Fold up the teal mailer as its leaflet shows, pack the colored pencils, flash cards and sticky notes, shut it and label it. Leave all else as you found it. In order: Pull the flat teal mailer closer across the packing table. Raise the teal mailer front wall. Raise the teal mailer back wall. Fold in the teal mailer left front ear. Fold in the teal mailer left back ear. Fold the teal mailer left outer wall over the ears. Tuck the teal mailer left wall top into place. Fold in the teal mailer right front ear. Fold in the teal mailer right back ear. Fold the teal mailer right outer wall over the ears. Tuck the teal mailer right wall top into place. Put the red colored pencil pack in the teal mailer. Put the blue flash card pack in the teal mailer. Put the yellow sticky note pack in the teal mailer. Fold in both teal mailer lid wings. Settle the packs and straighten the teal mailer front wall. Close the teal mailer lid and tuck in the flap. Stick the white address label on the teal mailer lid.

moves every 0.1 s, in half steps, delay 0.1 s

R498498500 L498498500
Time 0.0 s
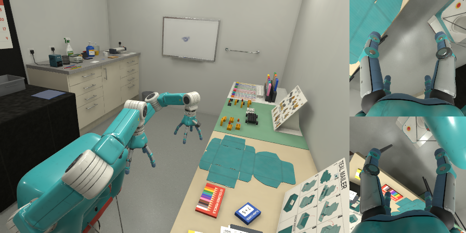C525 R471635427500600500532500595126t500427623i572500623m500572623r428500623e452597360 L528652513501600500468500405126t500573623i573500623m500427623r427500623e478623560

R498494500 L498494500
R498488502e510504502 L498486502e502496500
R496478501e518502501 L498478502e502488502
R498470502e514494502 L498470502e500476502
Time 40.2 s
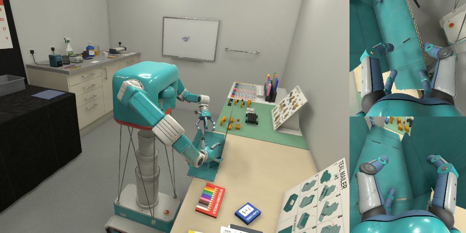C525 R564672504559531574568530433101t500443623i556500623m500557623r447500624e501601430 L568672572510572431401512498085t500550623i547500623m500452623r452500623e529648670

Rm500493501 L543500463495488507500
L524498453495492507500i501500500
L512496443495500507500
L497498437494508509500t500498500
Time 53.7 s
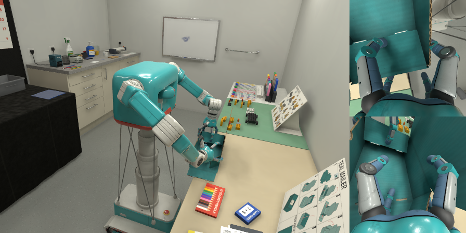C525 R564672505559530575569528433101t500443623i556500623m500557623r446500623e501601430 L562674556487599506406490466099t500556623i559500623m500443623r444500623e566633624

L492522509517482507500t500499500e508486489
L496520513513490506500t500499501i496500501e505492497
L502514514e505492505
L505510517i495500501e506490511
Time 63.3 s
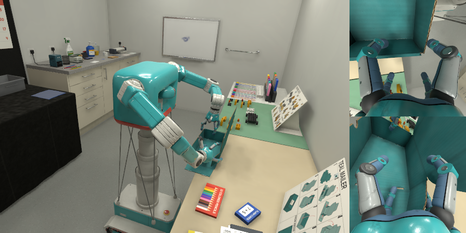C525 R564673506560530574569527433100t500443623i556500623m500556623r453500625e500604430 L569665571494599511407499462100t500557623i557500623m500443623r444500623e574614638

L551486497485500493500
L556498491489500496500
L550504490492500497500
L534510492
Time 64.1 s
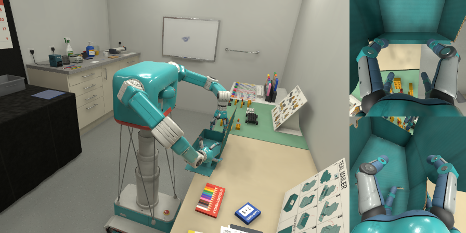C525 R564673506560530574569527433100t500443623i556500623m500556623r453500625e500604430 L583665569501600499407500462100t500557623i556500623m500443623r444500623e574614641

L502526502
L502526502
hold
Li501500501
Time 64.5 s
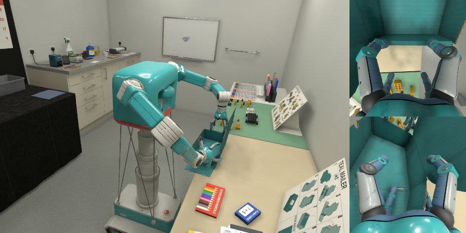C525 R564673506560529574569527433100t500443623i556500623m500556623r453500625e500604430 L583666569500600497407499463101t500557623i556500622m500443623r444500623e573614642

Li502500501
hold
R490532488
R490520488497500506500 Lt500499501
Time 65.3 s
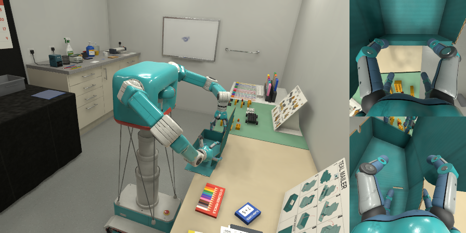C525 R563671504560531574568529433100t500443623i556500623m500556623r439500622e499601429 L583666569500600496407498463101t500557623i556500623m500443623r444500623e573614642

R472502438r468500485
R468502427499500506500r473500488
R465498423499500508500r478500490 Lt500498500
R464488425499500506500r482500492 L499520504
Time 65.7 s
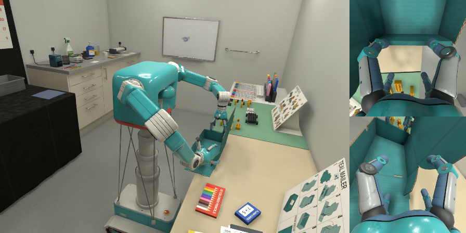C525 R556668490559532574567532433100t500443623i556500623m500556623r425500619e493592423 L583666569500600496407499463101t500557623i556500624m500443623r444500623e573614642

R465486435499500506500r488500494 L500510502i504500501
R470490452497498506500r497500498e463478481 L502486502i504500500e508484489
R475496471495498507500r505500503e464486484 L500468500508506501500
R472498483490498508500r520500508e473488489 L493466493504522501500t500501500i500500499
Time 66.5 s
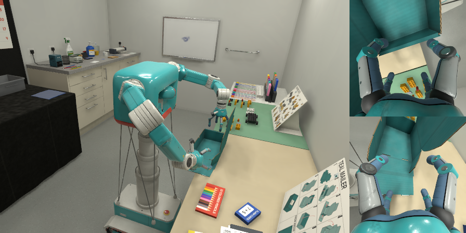C525 R544666479553546571565531431100t500443623i556500623m500556623r440500623e481582418 L579660564500600500401500515100t500557623i557500623m500443623r444500623e576608637

R481500503489500506500e494484499 L471496469500602502500
R483500503489498506500e494488499 L471496467500600500500
R483502505487498506500 L472498463500594500500
R481502507485498505500 L471498456500584500500
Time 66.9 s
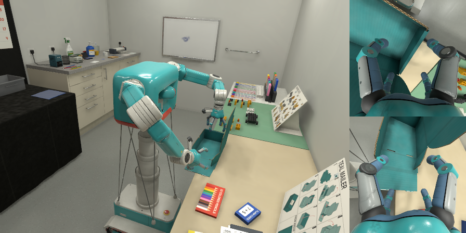C525 R540667479550555567564527429100t500443623i556500623m500556623r443500623e479579418 L573659557500600500438500578100t500557623i557500623m500443623r444500623e578606629

R478504510483498503500 L473500455500562500500
R479506515484498501500 L482508454500532500500
R477510518484498499500 L491520460
R480510523484498497500 L496532475
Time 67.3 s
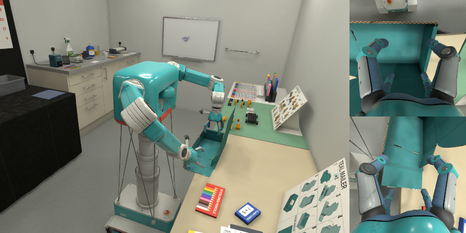C525 R536669482549564560565519427100t500443623i556500623m500556623r443500623e473584416 L569662547500600500463500593100t500557623i557500623m500443623r444500623e578608619

R480508523485498495500 L500544490
R482508523483498493500 L503554496
R484510524483498491500 L504562501
R486510524485498491500 L503556507
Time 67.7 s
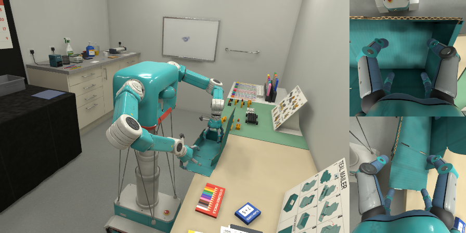C525 R532671487550569553567509426100t500443623i556500623m500556623r443500623e463596414 L570672545500600500463500593100t500557623i557500623m500443623r444500623e576612618

R488508520489500494500 L502544511
R493504515492500497500 L502532513
R497500508494500497500 L502524511
R497498504 L503520507
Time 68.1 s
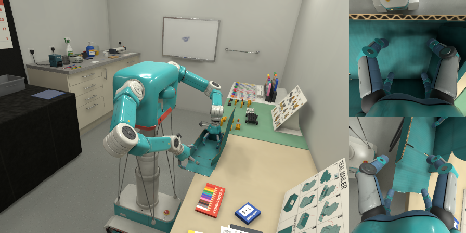C525 R531673490553571547567499426100t500443623i556500623m500556623r443500623e460606415 L571682547500600500463500593100t500557623i557500623m500443623r444500623e574618619

L499516504
L499514504
Li499500501
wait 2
R512498526500502502500t500504500i496500500m500495500r505500500
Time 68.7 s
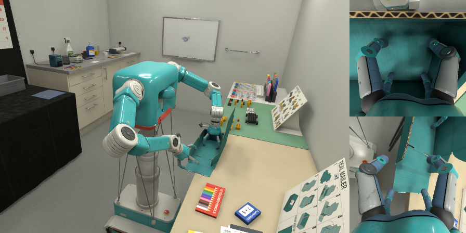C525 R530673490553571547567499426100t500443623i556500623m500556623r443500623e460606415 L571683548500600499463501593100t500557623i557500622m500443623r443500623e574618620

R524498547
R528498537499504504500m500495500r505500500e542530513
R528498515499504504500t500503500i496500500m500497500r504500500
R537498496500504502500m500498500 Li498500502
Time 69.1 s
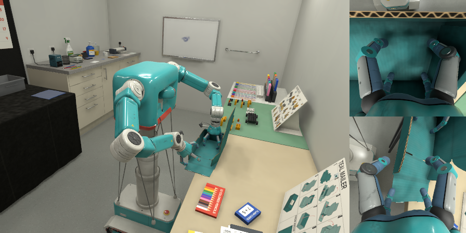C525 R535673497552572546566500425092t500447623i553500623m500552623r448500623e468612418 L571683548500600499463501593100t500557623i557500623m500443623r443500623e574618620

R547498488500506500500t500502500
R550498492500506498500i497500500m500496500r504500500
R552496507503504496500t500509500i485500499m500484499r516500499
R550498525503500496500m500484499 Lr499500500
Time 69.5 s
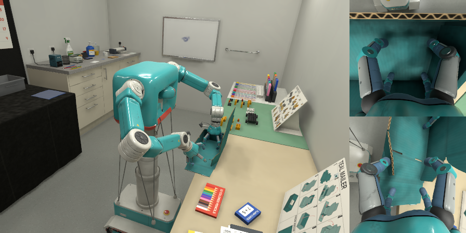C525 R545673496554571544563500422087t500448623i550500623m500549623r451500623e474613420 L571682548500600499463501593100t500557623i557500623m500443623r443500623e574618620

R548500539503492496500t500501500i502500500m500503500r497500500
R542498552503480496500t500497500e565496523 Li498500501
R533496565503468496500t500495500e580476528
R524496575502458498500t500496500e593454534
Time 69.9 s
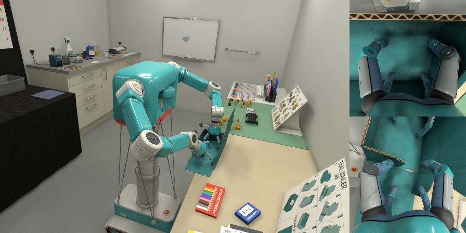C525 R555673506551569552571500430081t500452623i547500623m500546623r454500623e488612425 L571682548500600499463501593100t500557623i557500623m500443623r443500623e574619620

R514498571502456500500t500497500e598438543
R505496539500470500500t500497499e566446532
R494496501m500501500e515472505
R479498448500514500500e451506467 Li497500501m500501500
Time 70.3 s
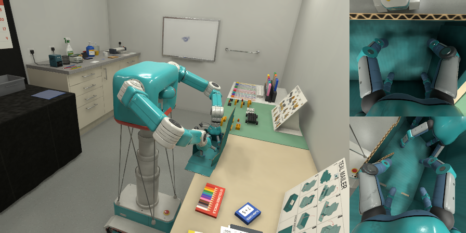C525 R557673517537568563587500450086t500450623i549500623m500549623r451500623e502602430 L571682548500600499463501593100t500557623i557500623m500443623r444500623e574618620

R471496408500530500500
R475496400500528500500t500499500
R484498416500518500500t500501501
R502500440t500502501 L499514504
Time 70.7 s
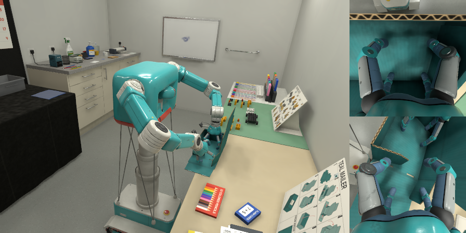C525 R552672499547568556577500436088t500448623i549500623m500549623r451500623e484602420 L571682548500600499463501593100t500557623i557500623m500443623r443500623e574619620

R513500458502500500500 Lr499500501
R517500485502492502500t500501500e559426520
R520500491500488502500e588402542 Le496508497
R522502492498490500500e597402559 Le496508497
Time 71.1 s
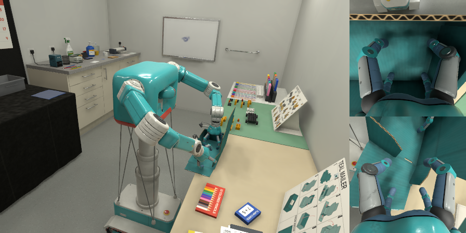C525 R554673492545568558578501437086t500450623i549500623m500549623r451500623e494587424 L571682547500600499463501593100t500557623i557500623m500443623r443500623e574619620

R518500487498488500500e593412575
R524498480496488497500e573436570 Li497500501m500499500
R521496485498486500500e548466551
R515500505500482502500e536490539
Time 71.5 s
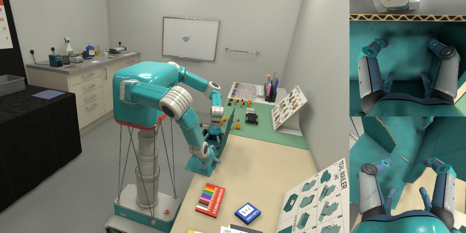C525 R559673489541568561583500445086t500450623i549500623m500550623r451500623e510573438 L571682548500600499463501593100t500557623i557500623m500443623r443500623e574619620

R512502524500476502500e536496541 Lr499500500
R501502531500474500500e527502531
R482500523500476500500e508502510 Lm500501500
R466498520500484500500e489508484
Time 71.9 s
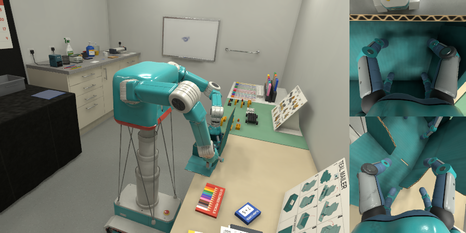C525 R560673494529568567592500461086t500450623i549500623m500550623r451500623e515572443 L571682548500600499463501593100t500557623i557500623m500443623r443500623e574619620

R455500527500492500500e475516467
R463498538e477520470
R483498550500502500500
R504498560500506500500
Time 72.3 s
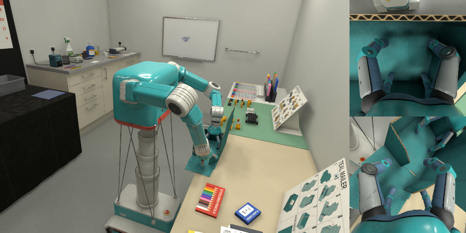C525 R552673500525568569594500465087t500450623i549500623m500551623r451500623e511576438 L571682547500600499463501593100t500557623i557500623m500443623r443500623e574619620

R521496565500510500500
R530496564500508500500
R531496558
R528498548 Lr500500501
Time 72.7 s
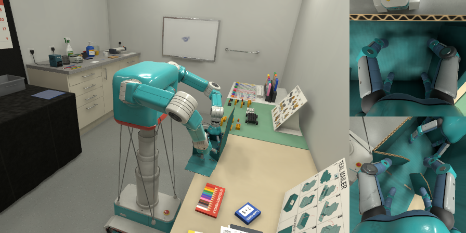C525 R556673514529568567592500460086t500451623i549500623m500549623r451500623e514582441 L571682547500600499463501593100t500557623i557500623m500443623r443500623e574619620

R525498533
R517498517
hold
R502500500 Lr501500500
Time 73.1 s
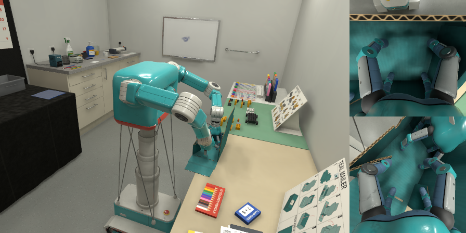C525 R561673520529568567592500460085t500451623i549500623m500549623r451500623e518583445 L571682548500600499463501593100t500557623i557500623m500443623r443500623e574619620

Lr500500499
Rm500501501 Lm500499500r500500499
R500498500t500499500 Li496500501r501500500
R497498495502500500500t500505500i495500500m500494500r506500500 Lr500500501
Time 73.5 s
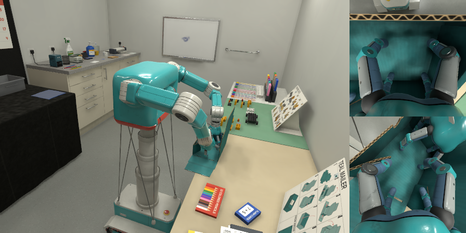C525 R561673520529568567592500460085t500451623i549500623m500549623r451500623e518583445 L571683548500600499463501593100t500557623i557500623m500443623r443500623e574619620

R487496482504500499500t500511500i488500500m500489500r512500500
R478496464507500497500t500511500m500489499r512500500
R470494450511500496500t500512500i488500500m500488500r512500500
R463494443513502496500t500512500i488500500m500488500r512500500 Li496500502
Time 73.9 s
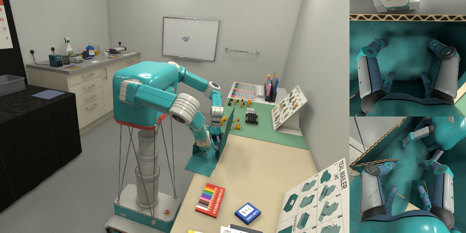C525 R557672514530565570592500460065t500461623i539500623m500539623r461500623e511584437 L571683547500600499463501593100t500557623i557500623m500443623r443500623e574619620

R457490434516508493500t500512500i488500500m500488500r512500500 Lr501500501
R450490426518516489500t500512500i487500500m500487500r512500500
R444492427522526492500t500512500i487500500m500487500r512500500
R436496434525536496500t500505499i494500499m500494499r506500499
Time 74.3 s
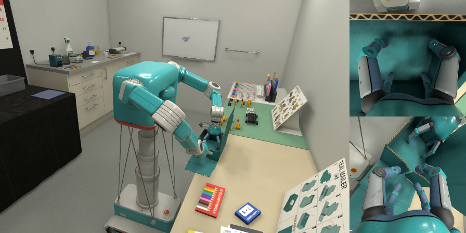C525 R547671499541554574588500452037t500476623i526500624m500525624r474500623e489591421 L571682547500600499463501593101t500557623i557500623m500443623r443500623e574619620

R430502447532546505500t500514494i479500490m500479490r521500491e354558452 Lm500501500r501500500
R425508454535552510500t500503500i495500500m500496500r505500500e369550473
R431510466535548510500t500507497i488500495m500489495r511500495e400536489 Li496500501
R445510476529538509500t500514492i480500488m500480488r519500488
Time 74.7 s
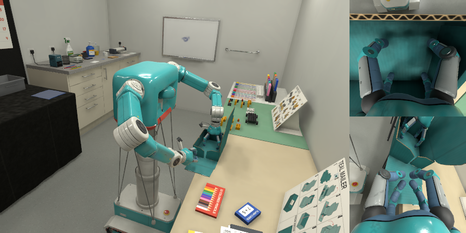C525 R532671488564539566565517426014t500486621i513500620m500512620r487500620e461601414 L571682547499600499463501593100t500557623i557500623m500443623r443500623e574619620

R472506487517522505500t500501499i498500499m500498499r502500499
R492500497t500505498i492500496m500491496r509500496
Rt500492505i508500505m500507505r491500506
Rt500498502i500500501m500500501r499500502
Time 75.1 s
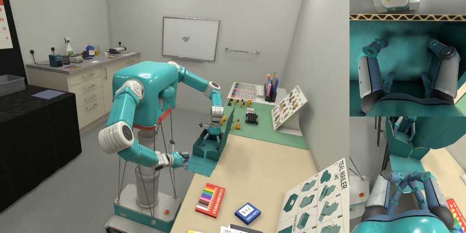C525 R527672486572534561554527420005t500490619i507500618m500508618r492500618e457602414 L571682547499600499463501593100t500557623i557500623m500443623r443500623e574619620

Rt500493504i510500505m500509504r491500505 Lr501500501
R500500500
R483512495508508501500i507500503
R457530489518522503500r497500501
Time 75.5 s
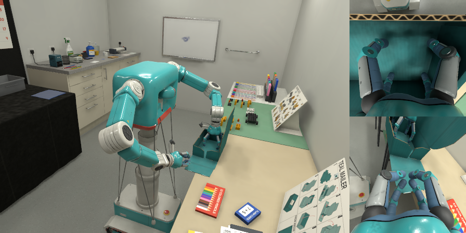C525 R526672486572534560554528420018t500484623i515500623m500515622r485500623e456603414 L571682547500600499463501593100t500557623i557500623m500443623r443500623e574619620

R440546482524530502500
R437554479528532501500
R452558486523526498500
R479556494513516494500 Lr502500501
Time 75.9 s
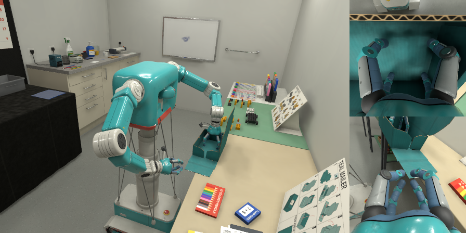C525 R514683481584524549536544417020t500483623i517500623m500517623r484500623e448615417 L571682547500600499463501593100t500557623i557500623m500443623r443500623e574619620

R504550503505506493500
R515544509503500492500
R526528513
R538512517502500500500
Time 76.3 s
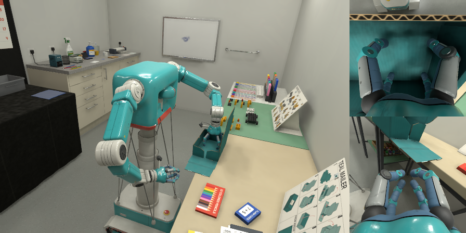C525 R515694482587517547535546418020t500483623i517500623m500517623r484500623e451625422 L571682547500600499463501593100t500557623i557500623m500443623r443500623e574619620

R549502521e533518510
R553498523e535516510
R541494519 Lr502500500
R521486510
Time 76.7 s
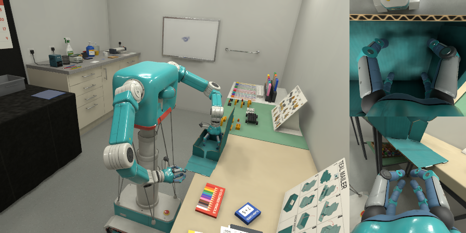C525 R525694487587517547535547419020t500483623i517500623m500517623r484500623e457628423 L571682547500600499463501593100t500557623i557500623m500443623r443500623e574619620

R507472505
R502454502
R504448503500496500500
R505450507500492500500
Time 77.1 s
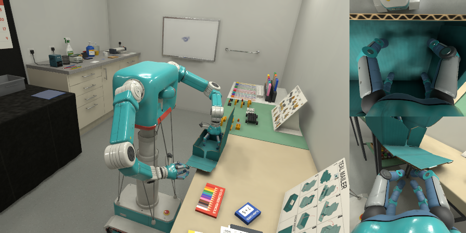C525 R527687488586517547535547419020t500483623i516500623m500517623r484500623e456623421 L571682548500600499463501593100t500557623i557500623m500443623r443500623e574619620

R508452514500488500500
R511452520500482500500 Lr502500501
R512454522500478500500 Li495500501
R512458522500478500500e530466491
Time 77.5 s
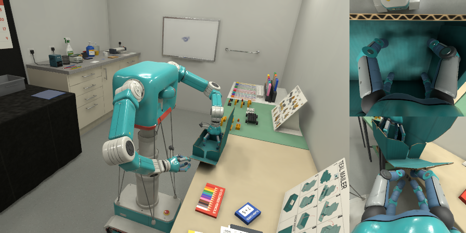C525 R528677491581517556544547423020t500483623i516500623m500517623r484500623e458616418 L571682548500600499463501593100t500557623i557500623m500443623r443500623e574619620

R509470518500484500500i502500500
R505486509500492500500 Lm500500501
hold
hold
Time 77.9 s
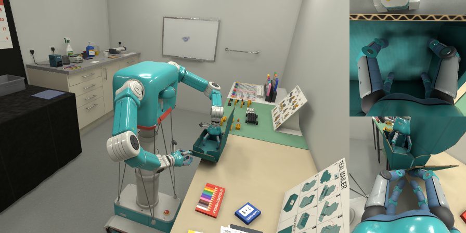C525 R530673494575518564551547428020t500483623i516500623m500517623r484500623e462613417 L571682547500600499463501593100t500557623i557500623m500443623r443500623e574619620

R502498502498498498500t500499500i503500501m500501500r499500500
R504494511489496492500t500491500i512500501m500509500r490500500
R506492521478492486500t500483500i523500500m500518500r482500500
R510496526472486483500t500476500i534500498m500525500r475500500 Lm500499500
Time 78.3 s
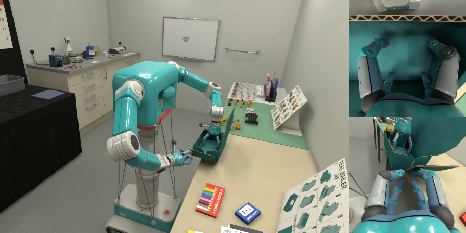C525 R530672496574518564554540426028t500479623i521500623m500520623r480500623e462613417 L571682547500600498463502593100t500557623i557500623m500443623r443500623e574619620

R512498524471482483500t500473500i541500495m500528500r472500500
R515500521471476481500t500476500i543500493m500526500r474500500 Li495500502
R517502519475472481500i535500492
R522502516478474486500t500492499i523500493
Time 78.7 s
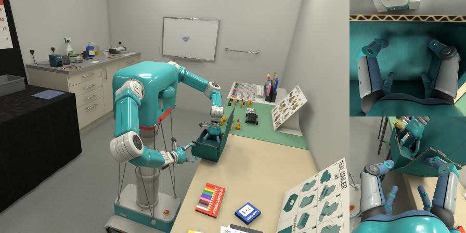C525 R532672501567523571570516430089t500448624i563500620m500550624r450500624e468613418 L571682547500600498463501593100t500557623i557500623m500443623r443500623e574619620

R526502515479478490500i511500496
R526502515483482495500i502500500
R524500516486488498500i497500502 Lm500499499
R520500526492498501500i492500504 Li495500501
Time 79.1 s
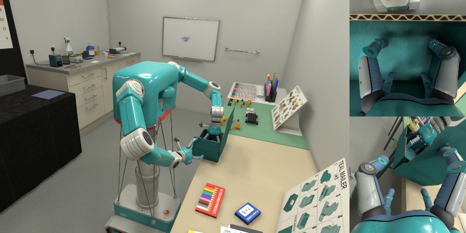C525 R538673504557529577580501440099t500444623i577500616m500556623r444500623e476610419 L571682547500600499463501593100t500557623i557500623m500443623r443500623e574619620

R517500531498504502500i488500505
R515498533498504502500i486500505e484548511
R513496529493502503500i486500505e484542511 Lm500501500
R509494520493500507500i486500504e507510507
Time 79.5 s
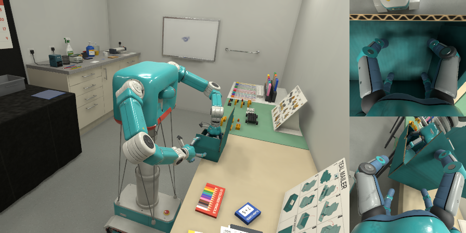C525 R541673511557532575579500439100t500443623i567500620m500556623r444500623e474619422 L571682547500600499463501593101t500557623i557500623m500443623r443500623e574619620

R506496513490498508500i487500503e538474503
R505498509488498510500i488500502e564446503 Lr503500500
R510498504486498510500i489500502e572434506
R517496495484500511500e571430512
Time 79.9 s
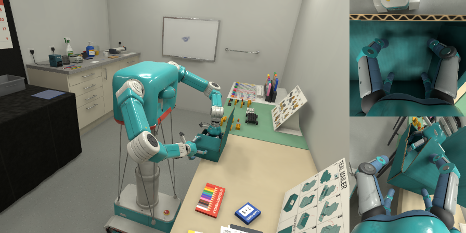C525 R542672514554541573580501440100t500443623i559500623m500556623r444500623e485610422 L571682547500600499463501593100t500557623i557500623m500443623r443500623e574619620

R522496492482500511500i492500501e568426516 Lr503500501
R524496492482500513500
R519496495479500515500
R513496498477500518500i497500500
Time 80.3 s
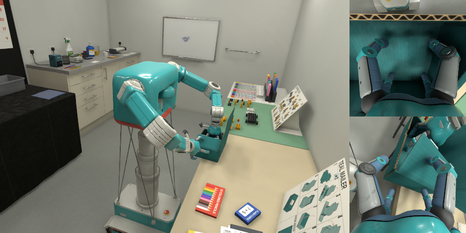C525 R546672512550554568580500440100t500443623i553500624m500556623r444500623e499594427 L571683547500600499463501593100t500557623i557500623m500443623r443500623e574619620

R508496501470500523500
R506496503465500526500i499500500e595376606
R506496503463502526500e587374631
R506496503463502526500i501500500
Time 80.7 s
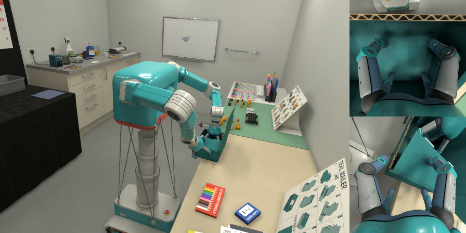C525 R547671512539575554581501441100t500443623i552500624m500556623r444500623e517569447 L571682547500600499463501593100t500557623i557500623m500443623r443500623e574619620

R504498501472502520500i502500500
R504498499486502510500i503500500 Lr504500501
Ri503500500
hold
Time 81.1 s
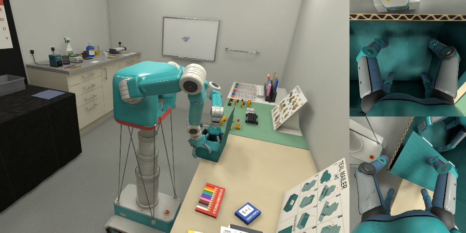C525 R547671512530586540580500440100t500443623i555500623m500556623r444500623e523559462 L571682547500600499463501593100t500557623i557500623m500443623r443500623e574619620

Ri501500500
R500498502499496508500i501500500
R496496501501492518500
R496496501499488526500i501500500
